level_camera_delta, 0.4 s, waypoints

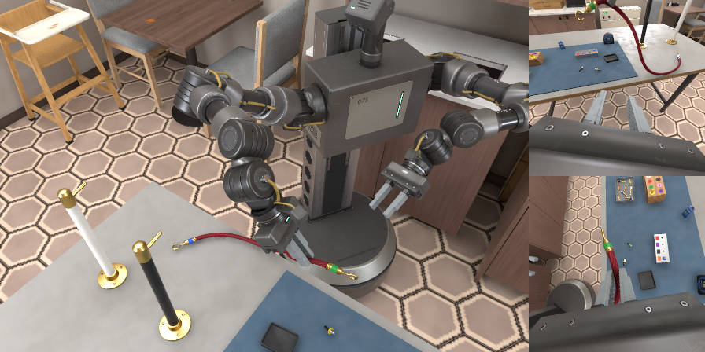R 55 714 461, 51 82 -26, -46 1 -89, 11. L 265 805 658, -68 46 -57, -55 21 81, 36. Camera 969, -3 72 70, 100 4 0

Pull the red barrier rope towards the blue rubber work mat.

R473484468495478491489 L484528474507489530500
